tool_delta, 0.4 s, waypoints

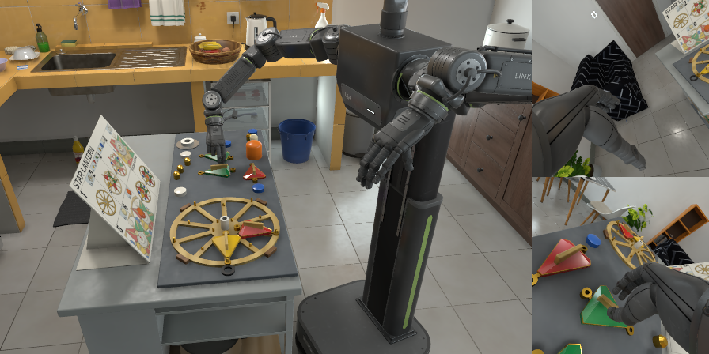R -162 764 1373, 0 100 -7, 16 -7 -99, 20, tips 13 23 104, 20 56 105, 5 55 106, -8 34 55, -18 33 50. L 209 403 674, 0 100 0, 92 0 38, 81, tips 13 10 103, 18 -89 104, 3 -90 105, -11 -90 102, -24 -88 86. Base. Camera 830, 0 52 85, 100 0 0

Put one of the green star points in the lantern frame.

R496502523500500501487t500505500i500493500m500491500l500500500 L500500500t500500500 B500500500
